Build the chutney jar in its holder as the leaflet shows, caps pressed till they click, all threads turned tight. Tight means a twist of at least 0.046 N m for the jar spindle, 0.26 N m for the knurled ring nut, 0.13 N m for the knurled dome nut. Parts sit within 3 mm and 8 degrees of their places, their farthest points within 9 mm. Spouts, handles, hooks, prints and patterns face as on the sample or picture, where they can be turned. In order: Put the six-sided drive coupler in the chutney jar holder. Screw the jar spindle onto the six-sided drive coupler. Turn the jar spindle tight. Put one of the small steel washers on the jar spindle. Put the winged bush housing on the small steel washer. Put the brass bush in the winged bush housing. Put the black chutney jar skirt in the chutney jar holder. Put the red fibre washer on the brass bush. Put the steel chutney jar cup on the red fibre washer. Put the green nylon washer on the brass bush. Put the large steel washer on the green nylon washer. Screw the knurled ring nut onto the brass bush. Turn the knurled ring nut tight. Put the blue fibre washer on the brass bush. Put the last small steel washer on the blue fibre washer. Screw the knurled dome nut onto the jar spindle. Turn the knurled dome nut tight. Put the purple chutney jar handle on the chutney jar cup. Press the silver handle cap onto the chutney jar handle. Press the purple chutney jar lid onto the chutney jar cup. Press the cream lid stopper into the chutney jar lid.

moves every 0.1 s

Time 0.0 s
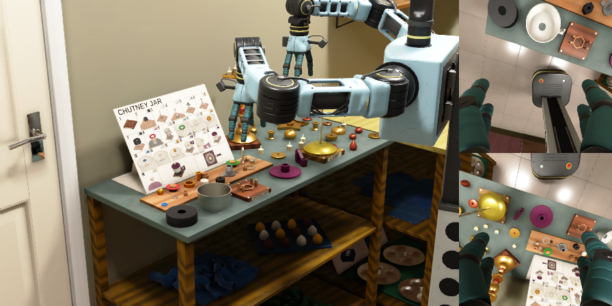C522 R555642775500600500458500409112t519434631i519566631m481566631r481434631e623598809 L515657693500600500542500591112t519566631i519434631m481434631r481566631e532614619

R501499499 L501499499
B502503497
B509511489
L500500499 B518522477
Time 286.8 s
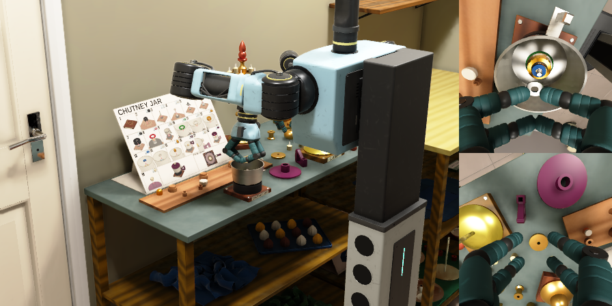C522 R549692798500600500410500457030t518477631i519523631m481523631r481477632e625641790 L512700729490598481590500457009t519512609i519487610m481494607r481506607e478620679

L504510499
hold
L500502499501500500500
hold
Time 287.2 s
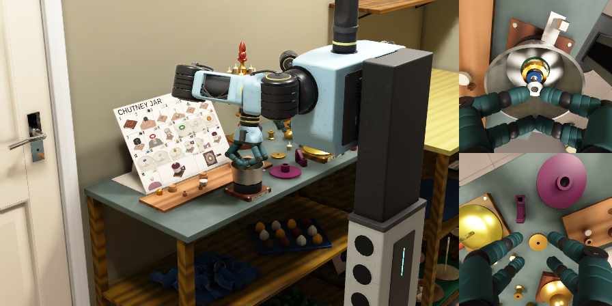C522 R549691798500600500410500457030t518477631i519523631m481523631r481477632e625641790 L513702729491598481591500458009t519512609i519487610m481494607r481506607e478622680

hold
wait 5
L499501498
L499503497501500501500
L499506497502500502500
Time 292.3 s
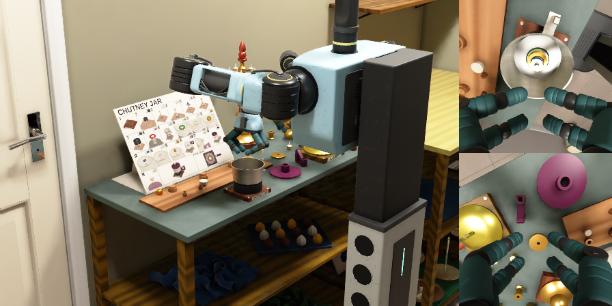C522 R549692798500600500410500457030t518477631i519523631m481523631r481477632e625641790 L513692729488598483591504458016t519516609i519484609m481484609r481516609e477616679

hold
Li500499501
Lt500506508i500494508m500494508r500506508
Lt500520519i500479519m500479519r500521519
Lt500536521i500462521m500462521r500538521
Lt500540513i500461515m500461515r500539515
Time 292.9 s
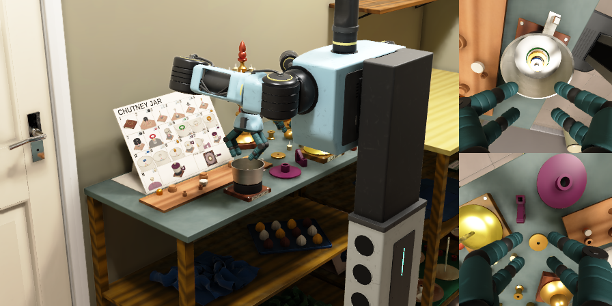C522 R549692798500600500410500457030t518477631i519523631m481523631r481477632e625641790 L513692729488598483591504458055t519536627i519466626m481466626r481534626e477616679

Lt500527504i500468505m500468505r500532505
hold
Lt500506499r500508499
hold
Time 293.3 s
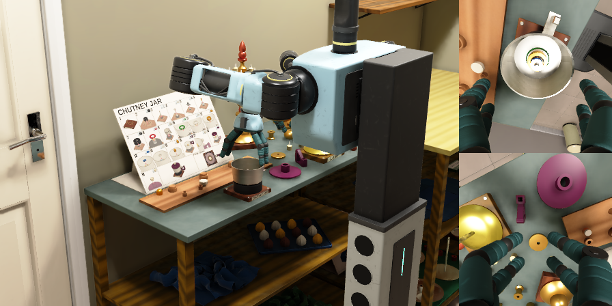C522 R549692798500600500410500457030t518477631i519523631m481523631r481477632e625641790 L513692729488598483591504458112t519564631i519435631m481434631r481566631e477616679

L500499498500499500500t500496500i500506500m500506500r500494500
L498499498500496500500t500488500i500512500m500512500r500488500
L494499498499491500500t500488500i500512500m500511500r500488500
L487499497498482500500t500489500i500511500m500510500r500489500
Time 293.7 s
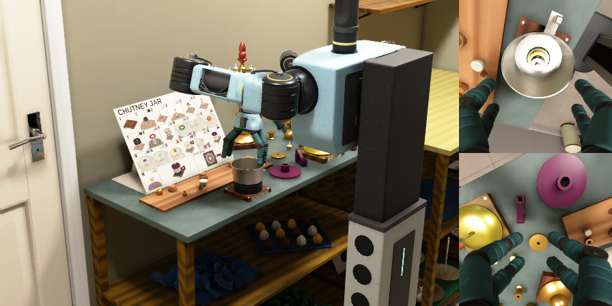C522 R549691798500600500410500457030t518477631i519523631m481523631r481477632e625641790 L512692729489598482592503461095t519555631i519444631m481444632r481556631e477616678

L481500496497473501500t500489500i500511500m500510500r500489500
L476500495497466501500t500488500i500511500m500511500r500489500
L473499495496462500500t500489500i500511500m500510500r500489500
L471499496496460500500t500489500i500511500m500510500r500489500
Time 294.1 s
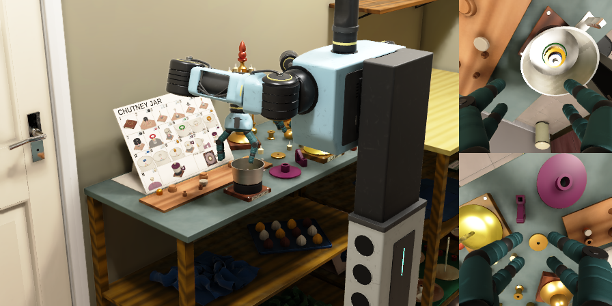C522 R549692798500600500410500457030t518477631i519523631m481523631r481477632e625641790 L506692728495597476600503493069t519541631i519456631m481455632r481544631e475617675

L471499496496460499500t500488500i500511500m500510500r500489500
L471499496496459499500t500488500i500511500m500511500r500488500
L471499497496459498500t500488500i500512500m500511500r500488500
L470499497496459498500t500495500i500512500m500512500r500488500
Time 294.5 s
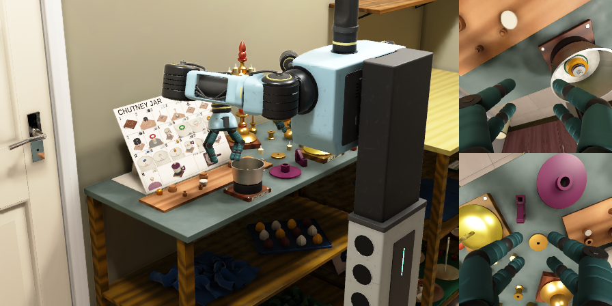C522 R549692798500600500410500457030t518477631i519523631m481523631r481477632e626641790 L497691727509596472593502537042t519527631i519469632m481467632r481531631e472619671

L469499498496460497500t500495500i500506500m500511500r500494500
L469499498497460497500i500505499m500506499r500495499
L469499498497460497500t500496499i500505499m500504499r500496499e493503484
L469499499498460496500t500499500i500502500r500498500e493503483
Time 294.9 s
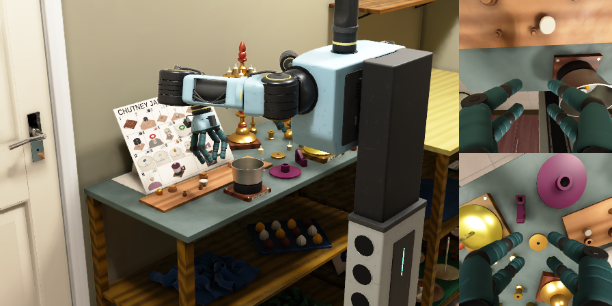C522 R549692798500600500410500457030t518477631i519523631m481523631r481477632e626641790 L487691727524594476568501573030t519522631i519477631m481476631r481523631e470620666

L467499499498459496500i500501500e494502484
L467499499499459496500t500501500
L467499499499459496500
L467500499500459496500
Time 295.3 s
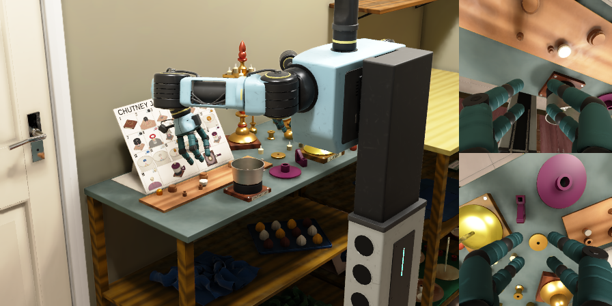C522 R549691798500600500410500457030t518477631i519523631m481523631r481477632e626640789 L477691727537592488529501596029t519522631i519478631m481477631r481523631e467621660

L466499499500460495500
L465500499501460495500
L465504498501459495500
L465513498501459496500
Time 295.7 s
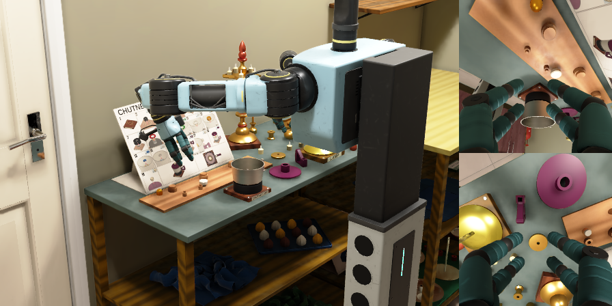C522 R549692798500600500410500457030t518477631i519523631m481523631r481477632e626640789 L466691727543590506485500599029t519522631i519478631m481477631r481523631e466623653

L465524498502459496500
L466537498502461497500
L468543498503463497500
L474540498503470498500
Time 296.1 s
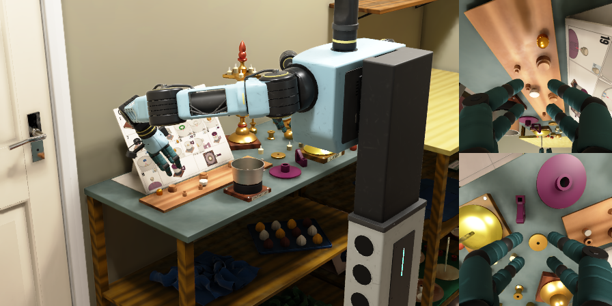C522 R549691798500600500410500457030t518477631i519523631m481523631r481477632e626640789 L455701728540588526444500583029t519522631i519478631m481477631r481523631e466628647

L481530497502478499500
L489517498
L496508498501494500500
hold
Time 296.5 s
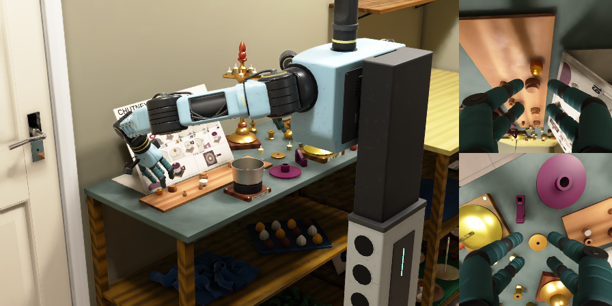C522 R549691798500600500410500457030t518477631i519523631m481523631r481477632e626640789 L450709727535587535429500571029t519522631i519478631m481477631r481523631e466632646

hold
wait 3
L501499500
L502499500
hold
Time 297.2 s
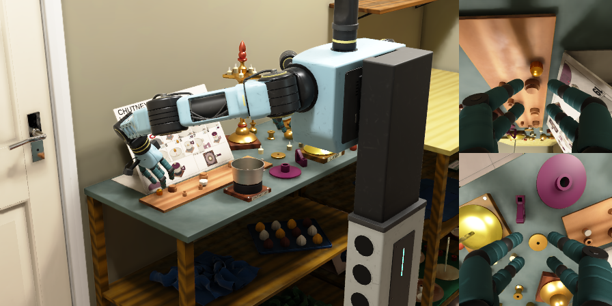C522 R549691798500600500410500457030t518477631i519523631m481523631r481477632e626640789 L450709727535587536429500570029t519522631i519478631m481477631r481523631e466632645

hold
hold
L500502500
L500506501499500501500
L501512501
